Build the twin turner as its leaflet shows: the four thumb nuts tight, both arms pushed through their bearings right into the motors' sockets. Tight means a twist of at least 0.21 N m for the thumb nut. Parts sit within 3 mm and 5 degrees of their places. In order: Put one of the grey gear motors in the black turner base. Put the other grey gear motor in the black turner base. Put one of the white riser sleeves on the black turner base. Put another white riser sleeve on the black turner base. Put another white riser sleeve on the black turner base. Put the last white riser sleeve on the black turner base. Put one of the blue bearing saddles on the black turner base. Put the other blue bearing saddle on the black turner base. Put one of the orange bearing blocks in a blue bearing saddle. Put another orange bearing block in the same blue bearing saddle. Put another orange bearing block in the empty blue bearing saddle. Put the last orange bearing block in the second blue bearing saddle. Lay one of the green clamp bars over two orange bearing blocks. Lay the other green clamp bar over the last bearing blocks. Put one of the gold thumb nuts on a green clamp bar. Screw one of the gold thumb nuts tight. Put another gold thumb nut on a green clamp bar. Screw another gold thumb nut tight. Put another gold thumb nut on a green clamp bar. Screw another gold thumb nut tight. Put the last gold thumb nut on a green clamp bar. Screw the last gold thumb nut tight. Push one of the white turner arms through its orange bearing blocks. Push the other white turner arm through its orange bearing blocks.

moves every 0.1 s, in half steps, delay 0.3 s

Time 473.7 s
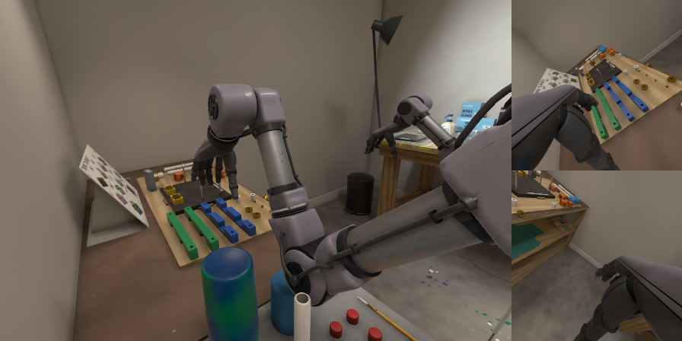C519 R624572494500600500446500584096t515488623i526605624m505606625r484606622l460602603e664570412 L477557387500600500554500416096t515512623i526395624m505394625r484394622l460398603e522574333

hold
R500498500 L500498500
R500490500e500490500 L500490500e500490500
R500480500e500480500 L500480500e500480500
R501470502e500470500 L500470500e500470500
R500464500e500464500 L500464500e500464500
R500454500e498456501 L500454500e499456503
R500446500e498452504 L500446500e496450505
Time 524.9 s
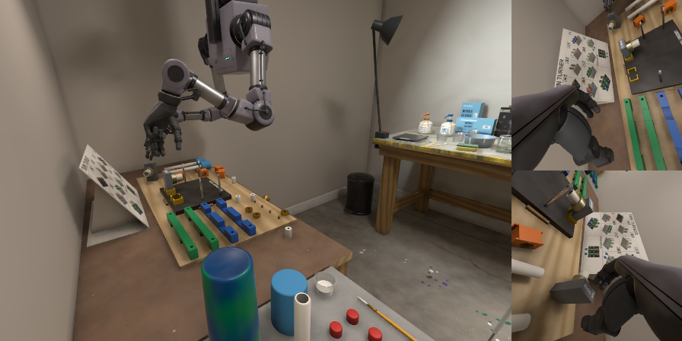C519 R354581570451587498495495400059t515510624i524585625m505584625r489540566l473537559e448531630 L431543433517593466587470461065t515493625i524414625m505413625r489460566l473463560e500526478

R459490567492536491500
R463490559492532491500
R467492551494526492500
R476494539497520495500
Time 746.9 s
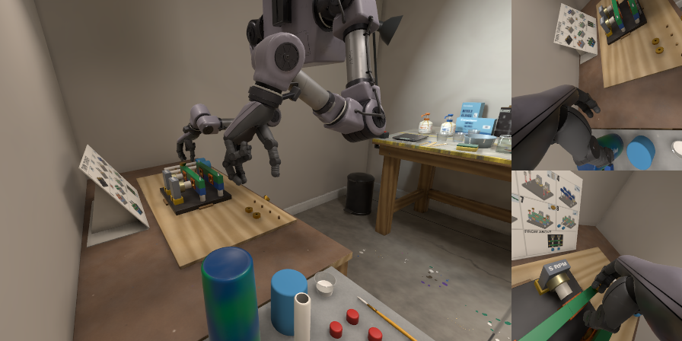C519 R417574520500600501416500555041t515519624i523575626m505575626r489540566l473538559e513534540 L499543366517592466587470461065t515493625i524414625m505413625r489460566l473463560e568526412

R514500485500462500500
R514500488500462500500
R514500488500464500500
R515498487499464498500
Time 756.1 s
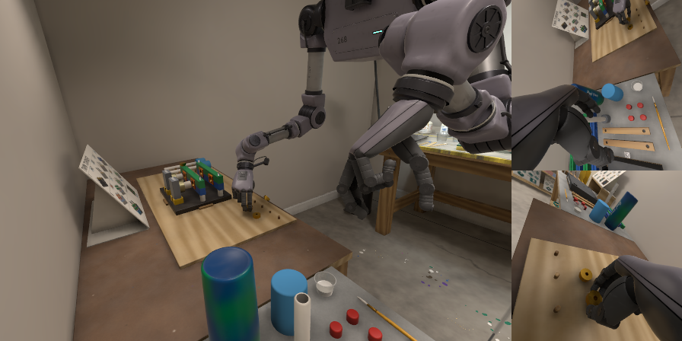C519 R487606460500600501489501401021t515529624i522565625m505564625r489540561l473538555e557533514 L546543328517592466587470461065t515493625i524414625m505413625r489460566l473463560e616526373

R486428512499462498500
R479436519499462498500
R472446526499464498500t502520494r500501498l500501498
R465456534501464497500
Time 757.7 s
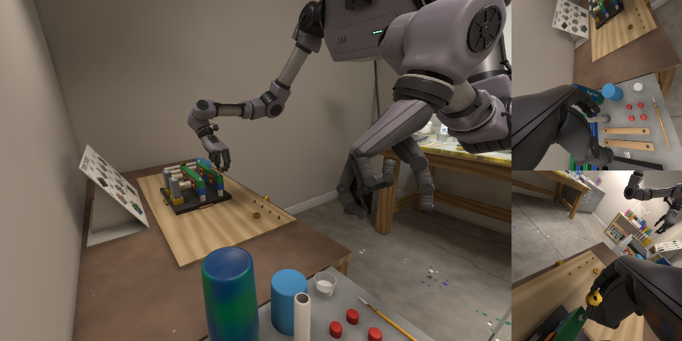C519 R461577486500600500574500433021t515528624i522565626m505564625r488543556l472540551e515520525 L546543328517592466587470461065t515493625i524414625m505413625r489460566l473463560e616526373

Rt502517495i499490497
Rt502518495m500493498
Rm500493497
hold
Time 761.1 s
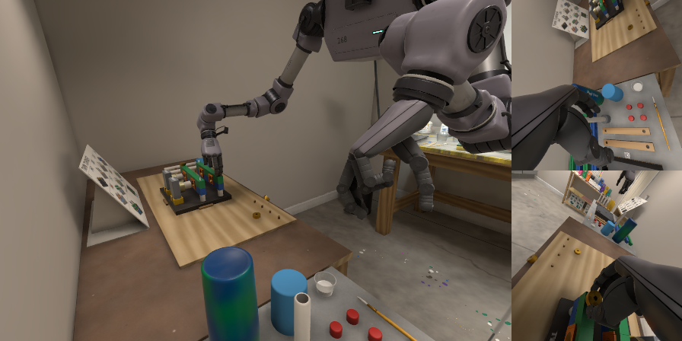C519 R456582490501600502518501402020t514529624i522565625m505563625r488543556l472540551e522517540 L546543328517593466587470461065t515493625i524414625m505413625r489460566l473463560e616526373

R500502500499608503500
R500502500499608503500
R502502499502612503500
R500502500504610502500
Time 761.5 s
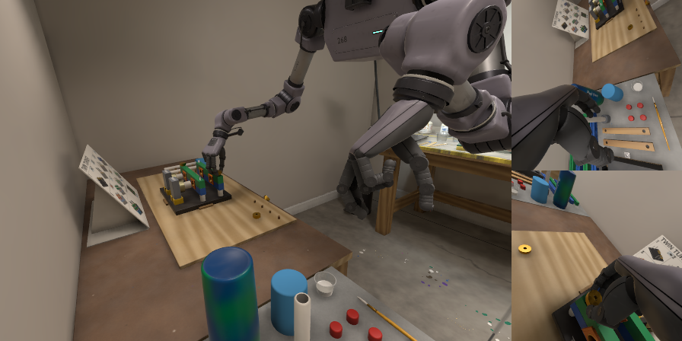C519 R456582490501600501442502418020t515529624i522565625m505563624r488543556l472540551e538519547 L546543328517593466587470461065t515493625i524414625m505413625r489460566l473463560e616526373

R500502500503610501500
R500502500501608502500i499487496m500492497
R500502500504610502500
R499502498503610501500
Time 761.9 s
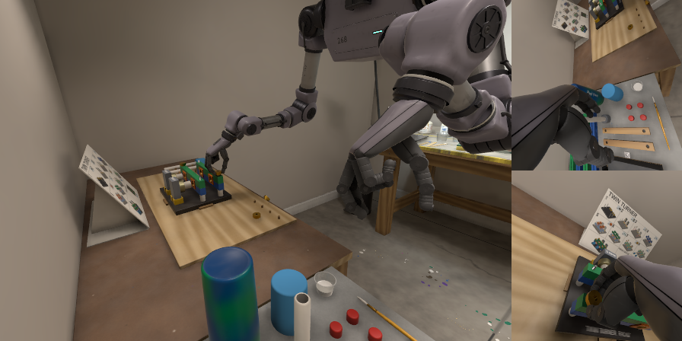C519 R456582490501600500401501484020t514528624i522565625m505563624r488543556l472540551e553529531 L546543328517592466587470461065t515493625i524414625m505413625r489460566l473463560e616526373

R499502498503608501500
R500502500503608501500
R498502501503610501500
R498502501502606499500t503517495i499490497m500494498
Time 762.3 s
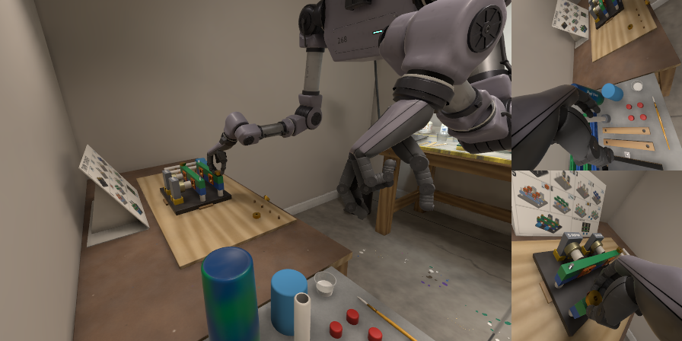C519 R456582490501600500414501550020t514528624i522565625m505563625r488543556l472540551e551534509 L546543328517592466587470461065t515493625i524414625m505413625r489460566l473463560e616526373

R500500500502584499500t501506499i500497500m500498500
R500500500502554499500t501500500i500501500m500501500
R500500500502526499500t501500500
R500498500501500497500t501500500i500501500
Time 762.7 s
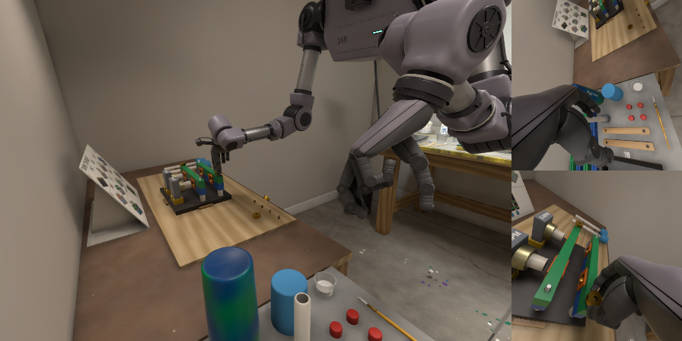C519 R456582490500600500483500599021t513528624i522564625m505563625r488543556l472540551e537532495 L546543328517592466587470461065t515493625i524414625m505413625r489460566l473463560e616526373

R500498500499456498500t501500500i500501500m500501500
R500498500500416500500t500498500i500503500m500503500
R503500501500394500500t500497499m500503499
R500500500500392500500
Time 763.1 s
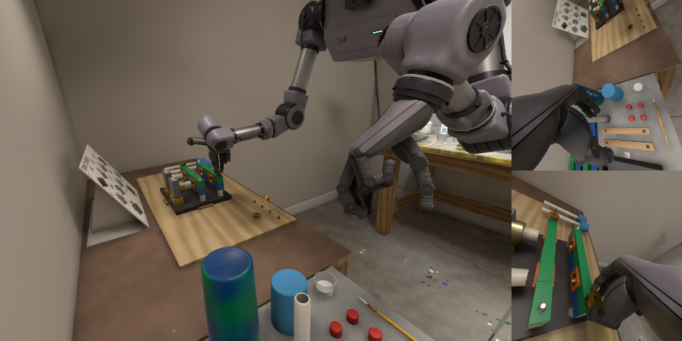C519 R456581490500600500505500600025t513526624i522566625m505565625r488543556l472540551e531530492 L546543328517592466587470461065t515493625i524414625m505413625r489460566l473463560e616526373

R499500503498390501500t500498500m500502500r500499501l500500501
R501500502498390501500t501499501r500498505l500499504
R501498502498392501500t501500501i500501500m500501501r500497507l500499504
R500498500498390501500r500498507l500499505
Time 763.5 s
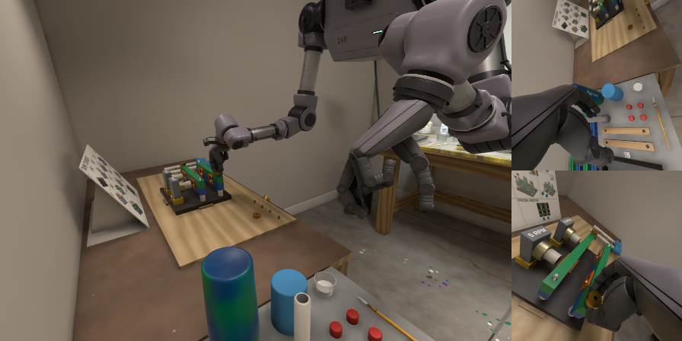C519 R456581490501600501441500581030t514524623i522569625m505568624r488543556l472540551e546533501 L546543328517593466587470461065t515493625i524414625m505413625r489460566l473463560e616526373

R500498500498390501500r500499505l500499504
R500498500497392499500l500499504
R498498501496392498500r500500502
R498498501496392498500
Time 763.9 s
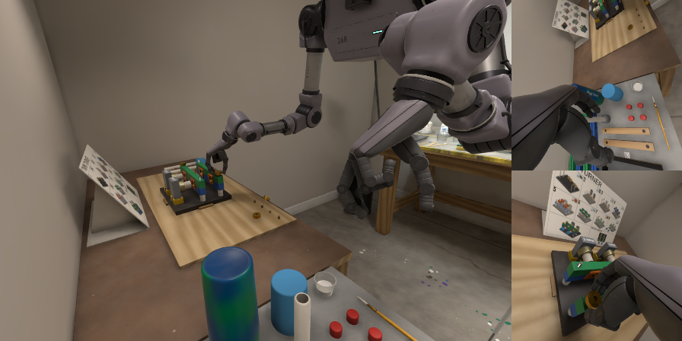C519 R456581490501600501403501525032t514523624i523570625m505570625r489540562l473539555e554532521 L546543328517593466587470461065t515493625i524414625m505413625r489460566l473463560e616526373

R498498501497390499500
R498498501497392499500
R498498501496390498500
R500498500495390496500
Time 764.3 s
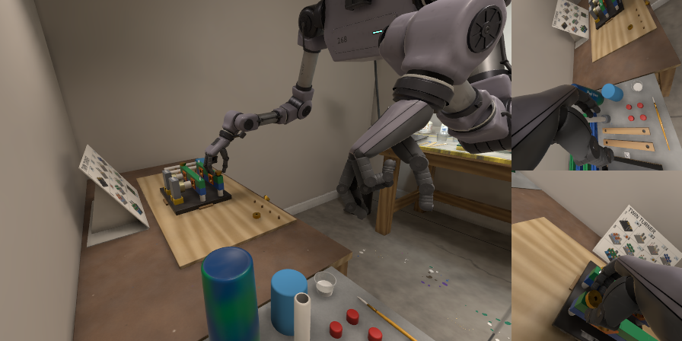C519 R456582490501600502420502440032t515523624i523570625m505570625r489540566l473538559e546524542 L546543328517593466587470461065t515493625i524414625m505413625r489460566l473463560e616526373

R499496498498390497500
R497496499498392497500
R499498498498392497500
R499496498498396497500t500502500i500499500m500498500
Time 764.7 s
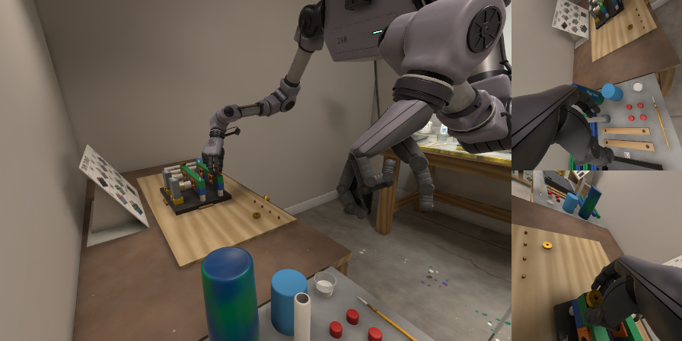C519 R456582491500600502476502403032t515523624i523570625m505570625r489540566l473538559e529516547 L546543328517592466587470461065t515493625i524414625m505413625r489460566l473463560e616526373

R501496497501418497500t500505500i500496500m500495500
R501496497502446496500i500496500m500495500
R503500501503474498500t500505500i500496500m500496500
R500500500502492499500t501505499m500498499
